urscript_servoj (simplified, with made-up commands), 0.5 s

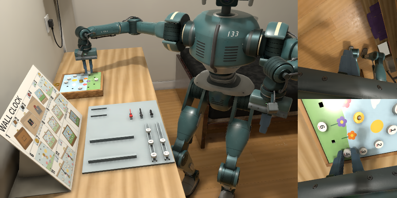R joints 107 117 -101 91 -98 94 -63, 194 -661 66, -1 0 -100, 60 -80 0, 18. L joints 96 59 -86 111 97 -97 -132, 421 260 148, -1 0 -100, -8 -100 0, 0. Torso joints 320. Base. Camera 1197 288 690, -74 -43 -52, -48 87 -3
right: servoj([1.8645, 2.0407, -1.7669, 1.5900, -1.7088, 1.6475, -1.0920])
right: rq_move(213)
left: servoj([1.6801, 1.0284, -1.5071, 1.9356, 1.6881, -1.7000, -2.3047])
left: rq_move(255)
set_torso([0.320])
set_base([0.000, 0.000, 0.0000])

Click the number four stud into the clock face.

right: servoj([1.8572, 2.0410, -1.7980, 1.5849, -1.7061, 1.6092, -1.0928])
right: rq_move(255)
left: servoj([1.6803, 1.0272, -1.5071, 1.9354, 1.6882, -1.7006, -2.3039])
set_base([0.000, 0.000, -0.0001])
